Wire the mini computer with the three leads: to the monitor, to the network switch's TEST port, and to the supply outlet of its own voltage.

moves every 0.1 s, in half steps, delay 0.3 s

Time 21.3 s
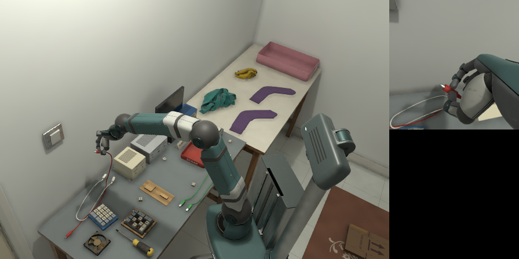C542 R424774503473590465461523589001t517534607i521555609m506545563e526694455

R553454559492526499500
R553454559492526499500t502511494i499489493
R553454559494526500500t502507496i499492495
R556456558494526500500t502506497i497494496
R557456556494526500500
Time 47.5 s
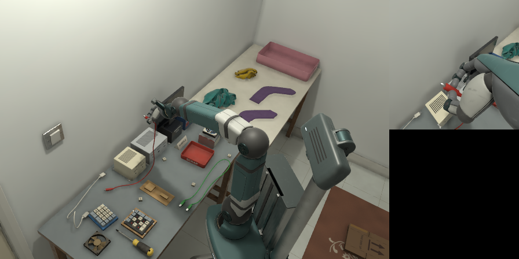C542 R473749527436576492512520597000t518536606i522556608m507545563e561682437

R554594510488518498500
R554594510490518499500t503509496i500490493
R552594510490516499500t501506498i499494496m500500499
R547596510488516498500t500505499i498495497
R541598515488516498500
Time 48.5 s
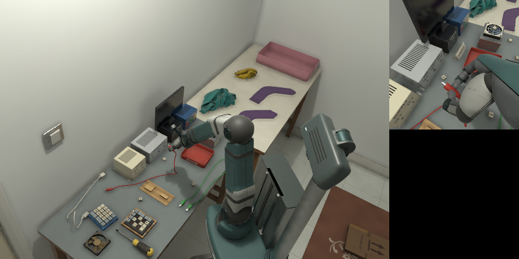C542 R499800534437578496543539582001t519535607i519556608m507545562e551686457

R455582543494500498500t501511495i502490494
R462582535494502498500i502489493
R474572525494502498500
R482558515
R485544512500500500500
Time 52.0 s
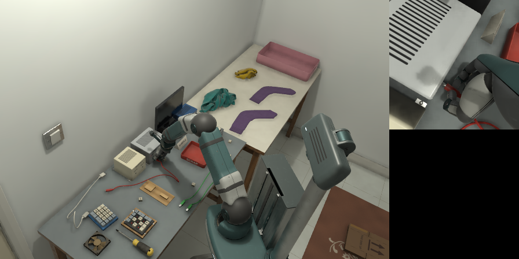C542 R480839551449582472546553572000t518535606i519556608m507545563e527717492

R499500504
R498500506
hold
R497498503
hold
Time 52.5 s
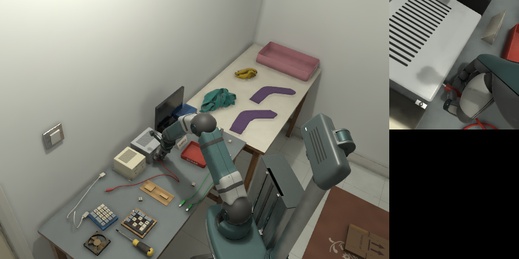C542 R480839552449582472546553572000t518536606i519556608m507545563e527717492

hold
R497500503
hold
hold
hold
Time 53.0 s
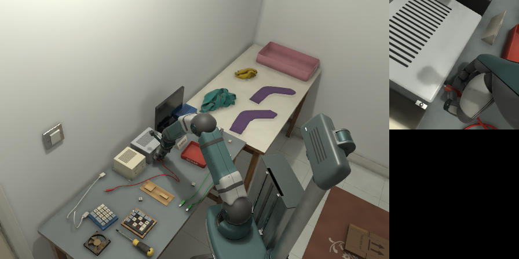C542 R480839552449582472546553572000t517535606i519556608m507545563e527717492

R497500501
hold
hold
hold
hold
hold
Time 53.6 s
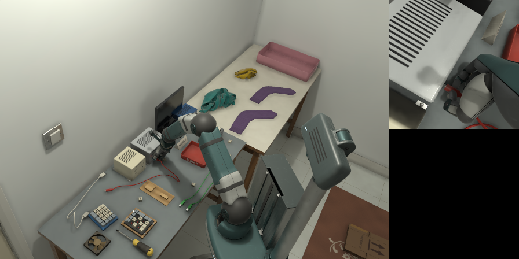C542 R480839552449582472546553572000t518535606i519556608m507545563e527717492

hold
Rt503516492i504483488
R497498503t504522487i505479483
R494498504t504523486i505479482
R492498506i506478482
R490500505502498501500
R487500506
R487500508
R485498512
R487498512
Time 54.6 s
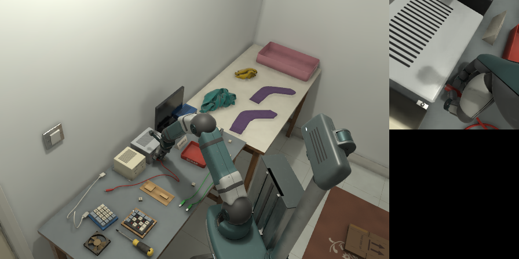C542 R479839552449582472545553572000t517536606i518556608m507545563e527718492

R488498509
Rt504523485i505478484
hold
hold
hold
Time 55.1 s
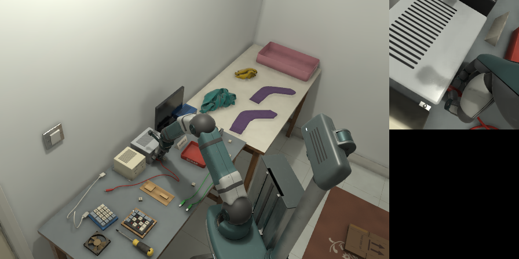C542 R478839553449582472545553572000t517537606i518556608m507545563e526718493

R491496507
R492494510
R490494509
R489494507
hold
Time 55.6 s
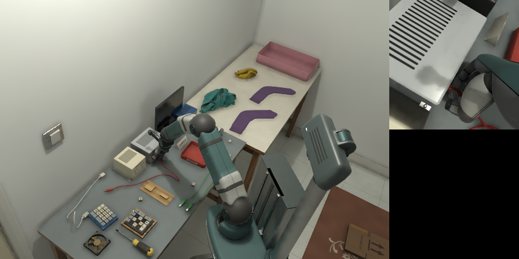C542 R478839553449582472545553572000t516537606i518557609m507545563e526718493

R487496506502498501500
R488496509
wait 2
R493496508t505520485i505479483
R496496505t505519486i505480485
R499498502500500500500
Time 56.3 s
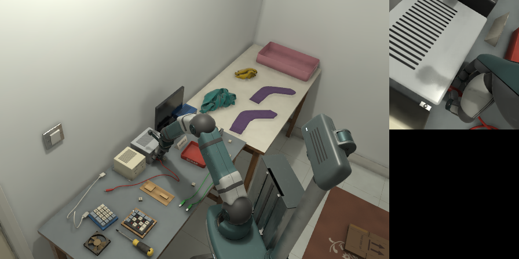C542 R478839553449582472545553572000t515538606i518557609m507545563e526718493

R502498501t504518488i504481486
R502498501i504481487
R503498499t503517488i504482487
hold
hold
Rt502509494i502490494
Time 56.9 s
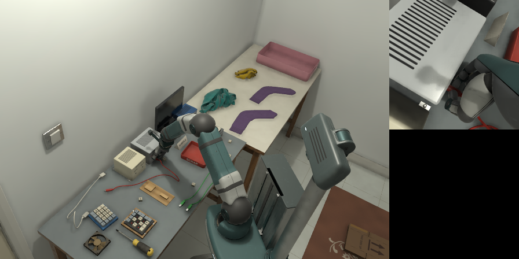C542 R478839553450582472545553572000t517537606i519557609m507545563e527718492

Rt500501500i500499500
Rt500498500i500502500
R500500500t499496500i499504500
Rt500491500i499510499m500499503
Rt500490500i499509499m500499506
Rt500495500i499505499m500500506
Rt501499500m500500506
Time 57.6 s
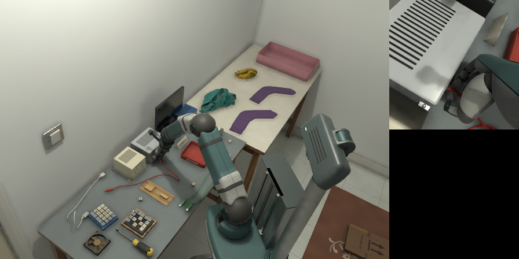C542 R478839553450582472545553572004t517534607i518560609m507545563e527718492

Rt501501500i500499500m500499505
Rm500499504
Ri500499500
hold
hold
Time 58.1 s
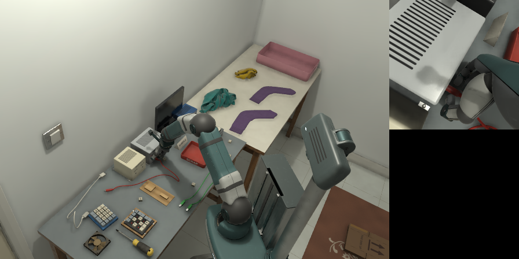C542 R478839553450582472545553572013t517527607i517567608m507544572e527718492

R512484502500502500500
R521468505502504501500
R520456503504502501500
R511446498506498502500
R499430491509492503500
R487414483513486505500
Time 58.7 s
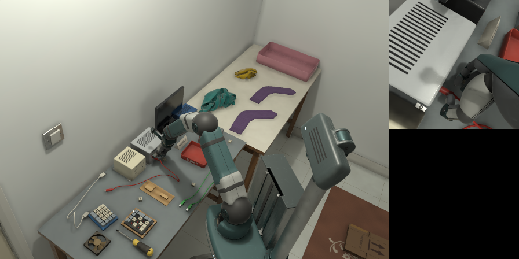C542 R481834554449582474546552572012t518528607i517566608m507543574e529715491

R475410474515482505500
R466416465516480503500
R452436449515476505500
R440460436515472505500
R432482429513472505500
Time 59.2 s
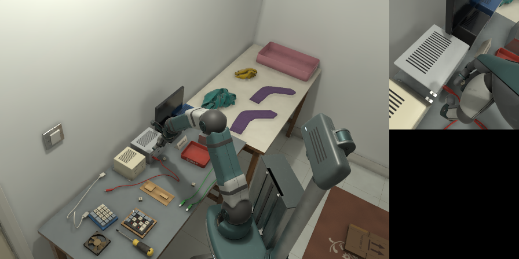C542 R479813549448582478535545582012t518528607i517566608m507543574e534702480

R427494425511472504500
R425498425511472504500
R427500423511472506500
R427502423511472506500
R429508424511472506500
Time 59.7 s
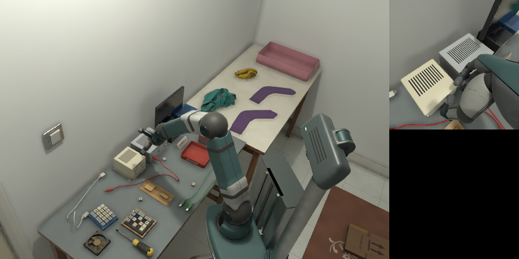C542 R462806532451583475511534593012t518528607i517566608m507543574e533696468

R434528430513474507500
R442550437514476509500
R457572453514480509500
R471588468514484509500
R480594478514486509500
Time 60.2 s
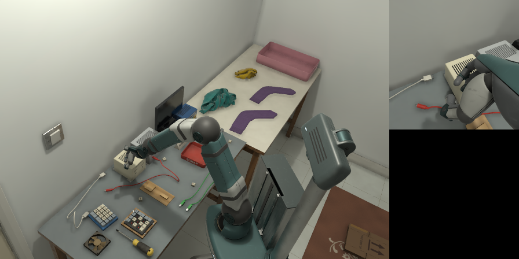C542 R444810512453584472484523596012t518528607i517566608m507543574e526696463

R485590482512488508500
R490570486511492506500
R493548491507494505500
R498524495
R501508498
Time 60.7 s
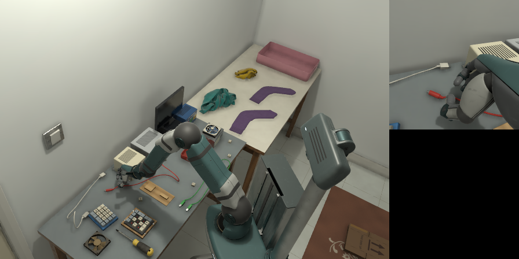C542 R438833505451584476469509595012t518528607i517566608m507543574e511709468

hold
hold
R485510501500498500500
R470520502501498503500
R463528502501498503500
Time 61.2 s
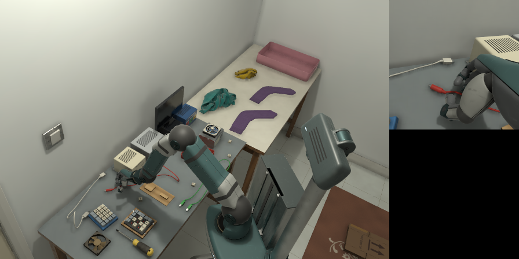C542 R437838504450583477467506594012t518528607i517566608m507543574e507714469

R464528500499498502500
R473526499500498500500
R483526500500498500500
R492526499
R496522499
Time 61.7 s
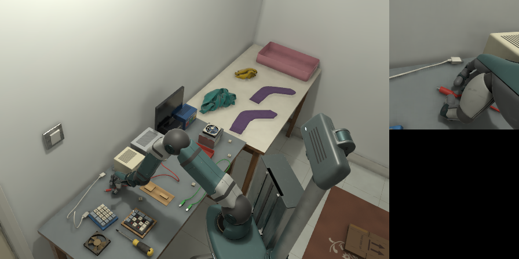C542 R429844504449583476465506594012t518528607i517566608m507543574e502721470

R499512497
hold
Rt500505500i500496501
hold
hold
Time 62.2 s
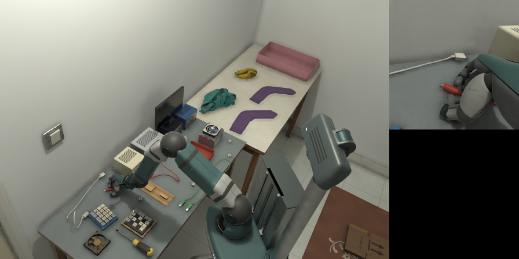C542 R427848504449582476465505593012t518528607i518565607m507543574e500726471

Rt500502500i500496501
Rt500502500i500496501
Rt500498500i500496501
Rt500496500i500496501
Ri500496501
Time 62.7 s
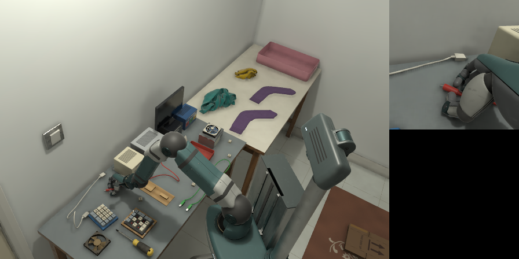C542 R427848504449582476465505593005t518533607i518562607m507543574e500726472

Rt500498500i500496501
Ri500496501
Ri500496501
Ri500496500
Ri501495500
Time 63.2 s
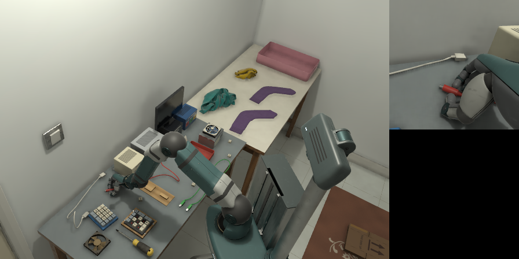C542 R427848504449582476465505593005t517529607i519557608m507543574e500726471

Rt500502499i500499500
Rt500505498i500498499m500500499
Rt501507498i501496498m500500497
R501506498t501506498
Ri501494498m500500497
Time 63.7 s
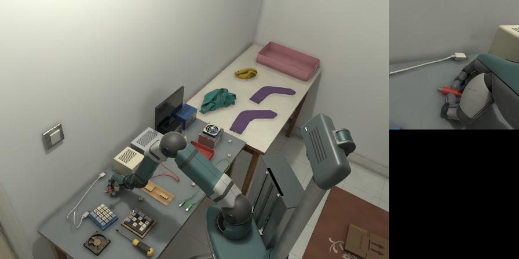C542 R427848504449582476465506593003t517530606i519553607m507543573e500726471

Rt500506497m500500497
Rm500500497
hold
R499494497t500509495i501490495m500500497
R498472499t501511494i502488494m500500497
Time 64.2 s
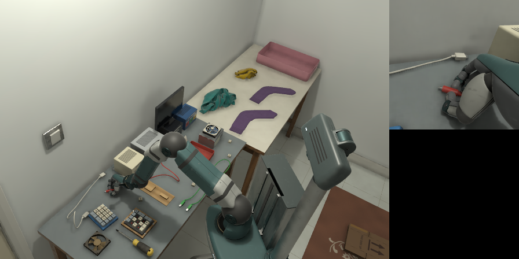C542 R427848504449583476465506593001t518533607i519554608m507544569e500726471

R498454499t501509495i500489493m500500497
R503450499t502506496i497492495m500500497
R500460500t501504497i500494496m500501498
hold
hold
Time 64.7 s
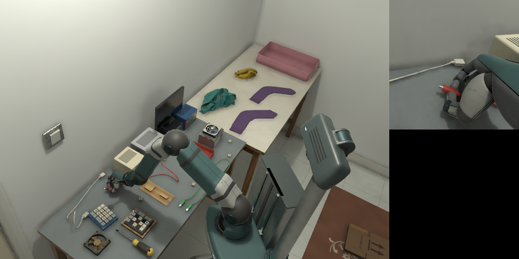C542 R427841504449583476465506593000t518533607i519554609m507544565e502721470

hold
R512480502496504499500
R526456505492508497500
R540434508490512499500
R550422509486516497500
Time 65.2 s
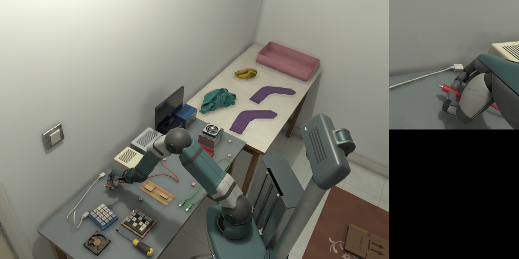C542 R427837504449583475465507593001t518534607i519554609m507545563e504718469

R558418510484520497500i502492495
R565420508482522496500t500505497i502491495
R575428505482524496500t500507496i502490494
R584438502484526497500t500508496i501489493
R594452499484528498500t500509495i501488492
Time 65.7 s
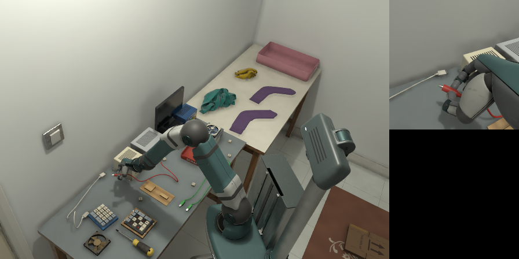C542 R440818506447581474480518596001t518534607i519554609m507545563e517703464

R599466497484530498500t501510494i502487491
R602476494484530498500i501487491
R603482492484530498500
R601486491485532499500
R591494496485532501500
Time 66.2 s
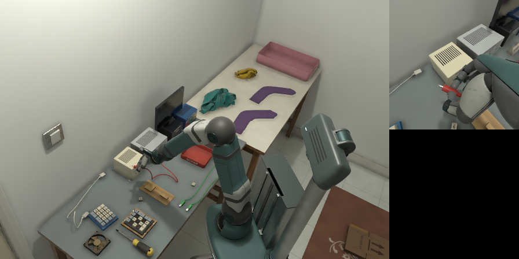C542 R464804506441577476505533594001t518534607i519554609m507545563e538689455

R564512506485530501500
R530532517484526498500
R487556530486516497500t500508495i502488492
R457572538490508499500t500504498i501492495m500501499
R444578539492506499500
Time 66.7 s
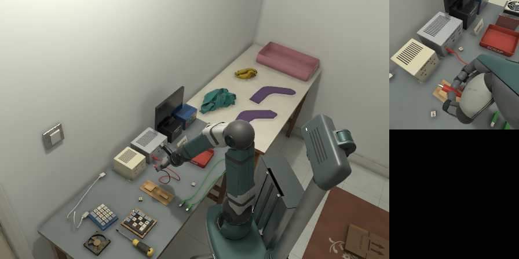C542 R486803505435574483531546583001t518534607i519554609m507545563e551684447

R443578541494504500500t500505497i502491494
R446576538494506500500t500506496i502490493
R449574535494508500500t500508496i502489492
R461564527494506500500t500509495i500488491
R474550520496506501500t501510495i500487491
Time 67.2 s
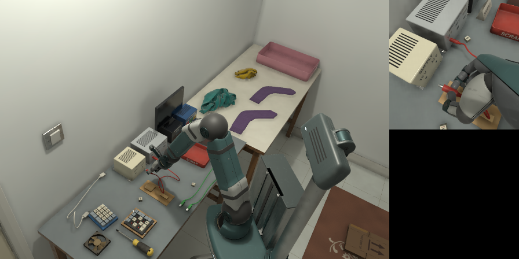C542 R473823515435573481538553576001t518534607i520554609m507546562e533694465

R483540513
R488534509t501508495i501488492
R494520506500500500500t501504498i501492495
Rt501503498i501493495
hold
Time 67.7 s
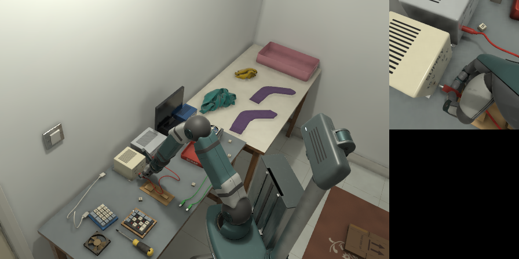C542 R464838521434572481542557571001t518534607i519554608m507546562e520708476

hold
hold
R498498499503498503500
R496498501508498507500
R495498502510496508500
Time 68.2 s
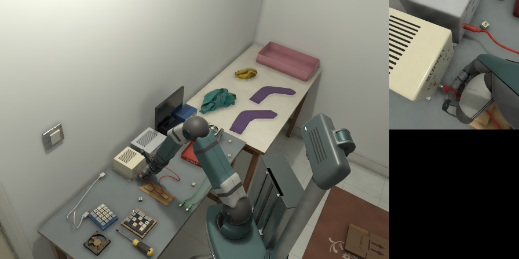C542 R464840521434572481542557571001t519533607i519554608m507546562e519710478

R497498503509496505500
R497500503
R495500502
hold
R497500501
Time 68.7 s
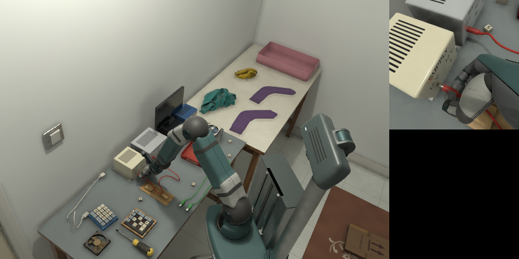C542 R463839522431570484537554576001t519533607i519554608m507546562e519710478

R497500501
R497500503
Rt499504498i502492495
Rt500505498i502491494
Rt500506497i502489493
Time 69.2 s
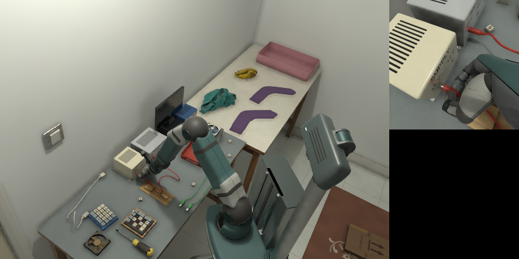C542 R462839522431570484537554576001t519533607i519554608m507546562e519710478

Rt501507496i502488492
Rt501508496
Rt501510495i502487491
hold
R498500499
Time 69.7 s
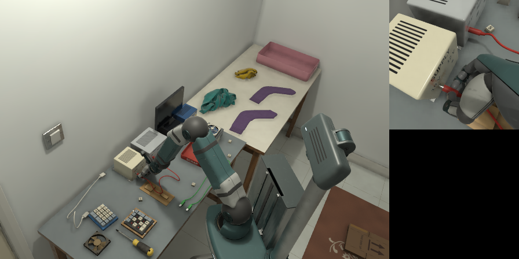C542 R462839523431570484537554576001t517534607i519554608m507546562e518710478

R503500497
R506500496
R508500494t501507497i502489493
R506500496t501503499i502492495
hold
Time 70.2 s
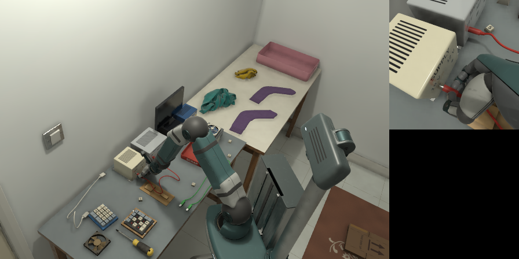C542 R462839522431570484537554576001t518534607i519554608m507546562e519710478

hold
Ri499492495
hold
R500500500498502499500
R500500500494506498500
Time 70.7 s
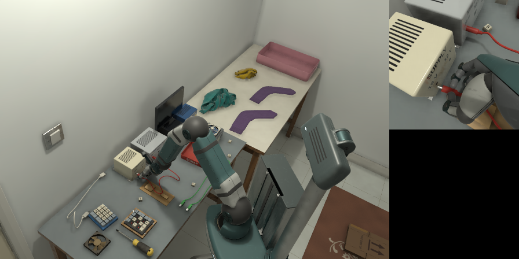C542 R463839521431570484537554576002t518533608i522554608m507546562e519710478

R499502502491510497500
R497502501489512496500
R497502501491510497500
R497502503494506498500
R497502503
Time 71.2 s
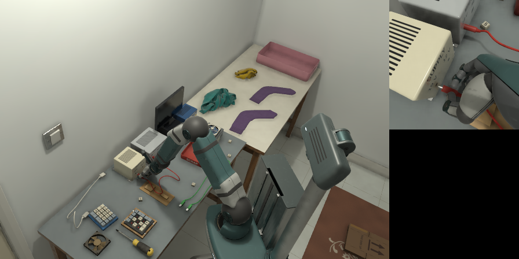C542 R463840522431570484542557571002t518533608i521554608m507546562e519710478

R495500502
Rt502504497
R497498503
Rt502505497i500491494
R497500503t502506496i500490493
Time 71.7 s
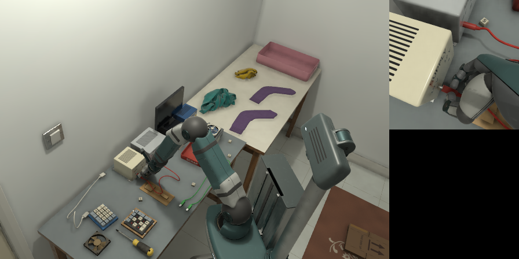C542 R462840522431571484545559567002t518533608i521554608m507546562e518711478

Rt502508496i499489492
Rt503507496i498490493
hold
R497500501t501509496i502489493
Ri503488492
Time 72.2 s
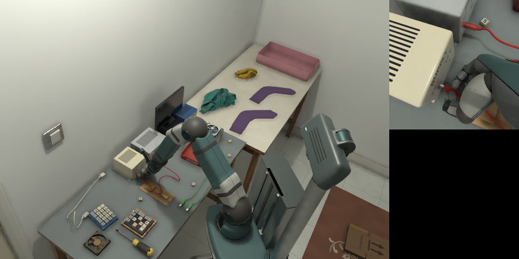C542 R462840522431571484545559567001t519533607i519554608m507546562e518711478

Rt501510495
Ri502487491
hold
R500500500
R503500499
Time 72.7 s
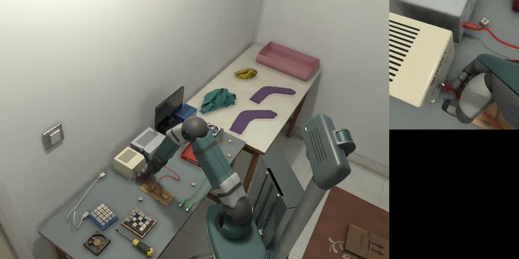C542 R462840522431571484545559567001t519534607i519554608m507546562e518711478

R506500496t500508496i502488491
R508500494t500505498i502491494
R508500496t499503499i501493495
hold
Ri498492495
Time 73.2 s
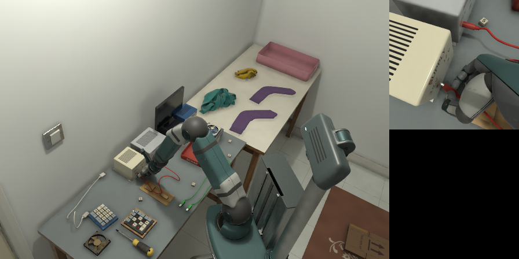C542 R463840522431571484545559567001t519534607i520554608m507546562e518710478

Rt501503498i500492495
hold
hold
hold
hold
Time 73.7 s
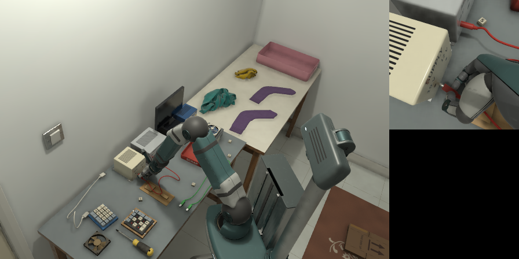C542 R463840522431571484545559567001t519533607i519554608m507546562e519710478

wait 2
Rt499503498i502493495
Ri502494496
Rt499502499m500500501
Ri500494496
Rm500499501
hold
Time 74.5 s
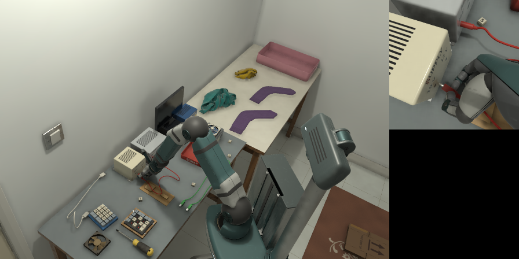C542 R463840522431571484545559567001t519533607i520554608m507546562e519710478

hold
Rm500500501
hold
R500498500499498497500
R498498499496492492500
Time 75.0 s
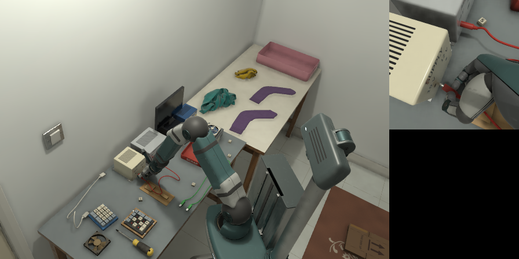C542 R463840522431571484545559567001t519533607i519554608m507545563e519710478

R497496501494486487500
R497496501491482482500
R497496501491480482500
R497496501492484487500
R497498501494490492500
